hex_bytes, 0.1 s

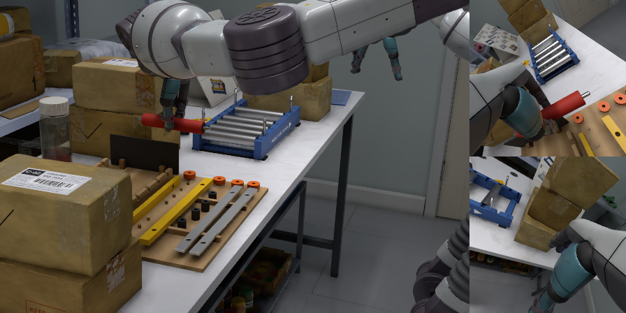R 447 450 2032, 0 100 0, -80 0 60, 119, tips 21 -14 152, 30 130 154, 6 130 155. L -128 462 1503, -1 100 -1, -33 -1 -94, 12, tips 21 -35 153, 23 -79 155, 9 -56 78. Base. Camera 617, 1 34 94, 100 -3 0

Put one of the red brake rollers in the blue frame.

8008008008008008000008008008008008008008008008008656DF7EE7F47FF80EFFF800800800800800800800800800800800800
